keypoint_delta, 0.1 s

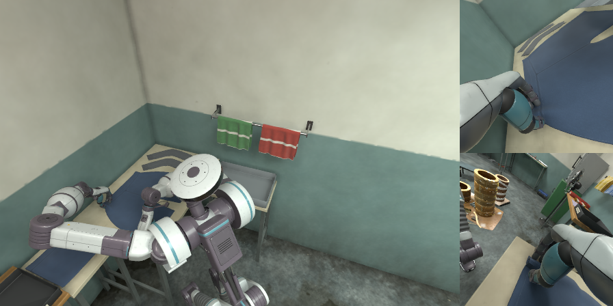R -457 1272 898, 1 100 0, -34 0 -94, 26, tips 22 33 153, 30 78 155, 6 80 155. L -808 1270 1156, 0 100 0, -27 0 -96, 28, tips 22 -33 154, 30 -81 155, 6 -82 155. Base. Camera 2093, 0 59 80, 100 -1 0

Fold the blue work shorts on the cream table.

R501503503498500494502500506t500503501i500493500m500495500 L500504503503499507497499488t499495499i500507500m500506499 B500500500
